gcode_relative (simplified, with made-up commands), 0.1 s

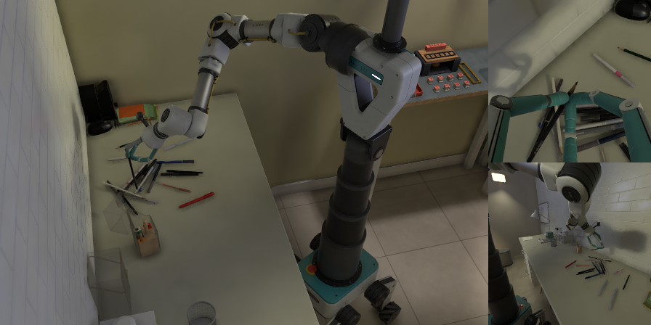R 512 -582 152, 34 -55 -76, -89 8 -45, 0, tips 0 -8 199, 4 4 199, -5 4 199. Base. Camera 1093 722 1554, -44 -53 -72, -77 64 0

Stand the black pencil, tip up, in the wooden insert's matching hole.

G91 G1 X7.2 Y13.5 Z10.1 A-3.7 B-0.5 C5.1 S0.0
